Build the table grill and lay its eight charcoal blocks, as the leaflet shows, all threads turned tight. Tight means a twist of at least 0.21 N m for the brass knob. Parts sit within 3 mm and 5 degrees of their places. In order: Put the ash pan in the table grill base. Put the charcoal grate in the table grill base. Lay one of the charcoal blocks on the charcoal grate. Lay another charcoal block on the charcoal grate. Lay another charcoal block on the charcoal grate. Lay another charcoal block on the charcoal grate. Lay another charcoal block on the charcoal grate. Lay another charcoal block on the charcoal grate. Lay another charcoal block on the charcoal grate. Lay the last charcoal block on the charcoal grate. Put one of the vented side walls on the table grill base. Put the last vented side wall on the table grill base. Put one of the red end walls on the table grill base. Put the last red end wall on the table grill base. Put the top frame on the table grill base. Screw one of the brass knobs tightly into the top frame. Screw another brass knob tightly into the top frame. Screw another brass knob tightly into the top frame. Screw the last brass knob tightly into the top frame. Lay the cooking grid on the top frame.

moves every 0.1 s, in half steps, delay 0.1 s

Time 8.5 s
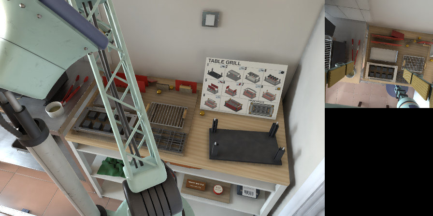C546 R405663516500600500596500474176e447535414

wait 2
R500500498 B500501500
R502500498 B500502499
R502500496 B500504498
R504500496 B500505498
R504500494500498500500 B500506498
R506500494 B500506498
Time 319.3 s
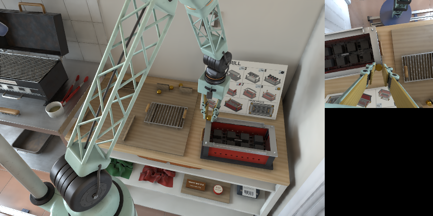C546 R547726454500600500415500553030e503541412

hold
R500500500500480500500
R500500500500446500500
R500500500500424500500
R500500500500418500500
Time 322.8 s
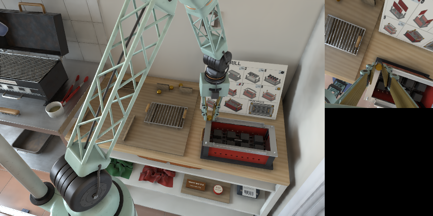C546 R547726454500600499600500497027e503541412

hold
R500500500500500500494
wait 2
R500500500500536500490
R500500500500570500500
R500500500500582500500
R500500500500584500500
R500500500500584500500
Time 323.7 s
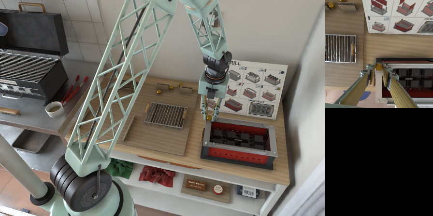C546 R547726454500600500591500458026e503541412

R500500500500582500500
R500500500500582500500
R500500500500584500500
R500500500500584500500
R500500500500582500500
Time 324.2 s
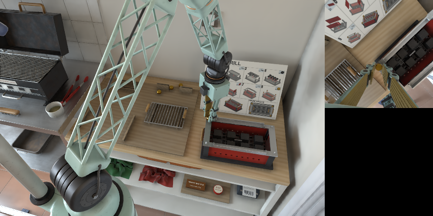C546 R547726454499600500534500406026e503541412

R500500500500582500500
R500500498500582500500
R500500498498582500500
R500500498498580500500
R500500498500574500500
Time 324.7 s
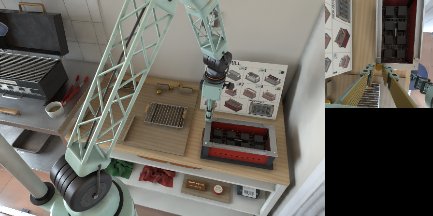C546 R547726454500600500459500409026e503541412

R500500498500568500500
R500500498500566500500
R500500498498566500500
R500500498498566500500
R500500498498566500500
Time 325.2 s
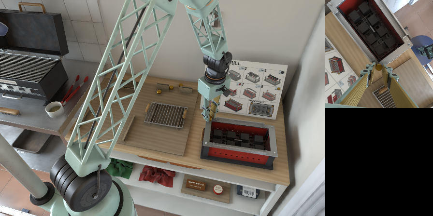C546 R547726454500600500412500452026e503541412

R500500498500566500500
R498500500500568500500
R498500500500568500500
R500500500500560500510
R500500500500536500508
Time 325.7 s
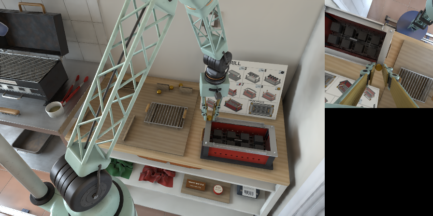C546 R547726454500600500401500511028e503541412

hold
hold
hold
hold
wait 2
R500500500500466500500
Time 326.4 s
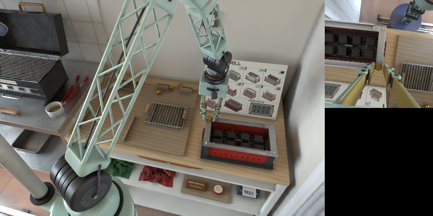C546 R547726454500600500404500526036e503541412

R500500500500432500500
R500500500500418500500
R500500500500420500500
R500500500500420500500
R500500500500420500500
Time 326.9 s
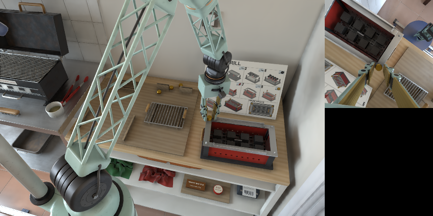C546 R547726454500600500404500473036e503541412

R500500500500418500500
R500500500500420500500
R500500500500420500500
R500500500500428500500
R500500500500448500500
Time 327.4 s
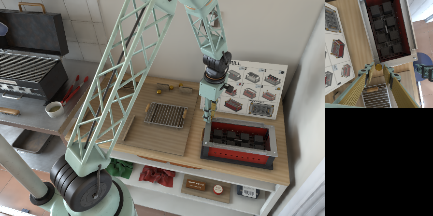C546 R547726454500600500449500414036e503541412

R500500500500468502500
hold
R500500500500498500500
hold
R500500500500500500487
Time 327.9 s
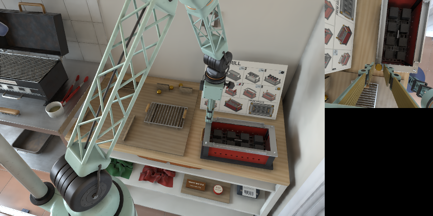C546 R547726454500600500474500403036e503541412

hold
hold
hold
hold
R500500498500500500492
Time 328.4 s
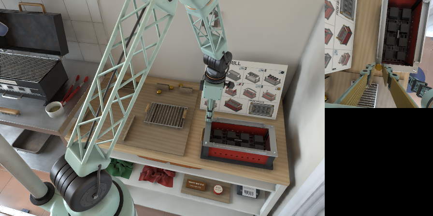C546 R547726454500600500474500403027e503541412

hold
hold
R498500498500534500500
R498500498500568500504
R500500498500584500500
